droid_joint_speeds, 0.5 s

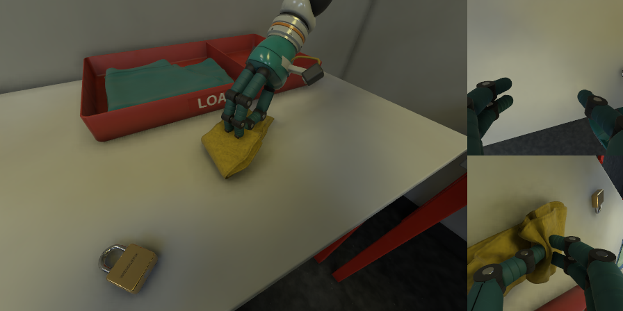R joints 68 81 -92 103 140 -44 -96, 367 -231 848, -9 67 -73, -10 73 68, 2, tips 0 -8 143, 12 11 146, -12 11 146. L joints 60 64 -38 118 82 -97 119, 425 219 987, 15 -10 -98, -52 -85 1, 78, tips 0 48 146, 12 -47 147, -12 -47 147. Torso joints 487. Base. Head -40 45. Camera 170 -52 1046, 54 -46 -71, -64 -77 0

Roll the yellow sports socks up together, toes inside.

[0.02, -0.03, -0.01, 0.06, -0.05, 0.06, 0.09, 1.00, 0.000, 0.000, 0.000, 0.000, 0.000, 0.000, 0.000, 0.000, 0.000, 0.00, 0.00, 0.00, 0.00, 0.00, 0.00, 0.00, 0.38, 0.000, 0.000, 0.000, 0.000, 0.000, 0.000, 0.000, 0.000, 0.000, 0.000, 0.000, 0.000, 0.000, 0.00, 0.00]
